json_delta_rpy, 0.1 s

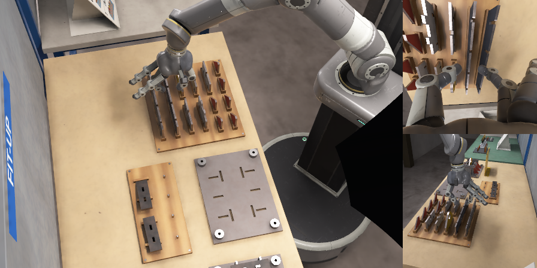R 399 -478 121, 10 -6 -99, 83 -55 12, 36, tips 0 -31 176, 30 125 157, 0 28 178, -30 124 157. Base. Camera 1134 242 1477, -41 -33 -85, -66 75 3

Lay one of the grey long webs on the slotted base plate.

{"arm": {"position": {"x": 0.5, "y": -2.3, "z": -5.8}, "rotation": {"roll": -0.1, "pitch": -0.1, "yaw": -0.6}}}
